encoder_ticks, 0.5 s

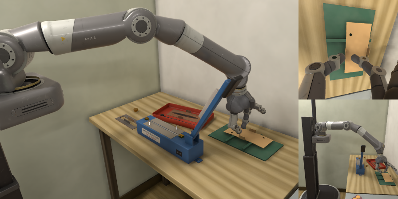R joints 31 79 0 45 -5 53 -46, 757 -382 75, 23 -1 -97, 97 -8 23, 14, tips 0 -20 176, 30 125 157, 0 17 178, -30 124 157. Torso joints 885. Base. Camera -112 -789 593, 61 69 -38, 72 -68 -8
2397,2943,2043,2557,1994,2646,1526,14,0,-20,176,30,125,157,0,17,178,-30,124,157,885,0,0,2048

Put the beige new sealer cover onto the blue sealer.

2399,2971,2040,2506,1987,2673,1519,14,0,-20,176,30,125,157,0,18,178,-30,124,157,885,0,0,2048
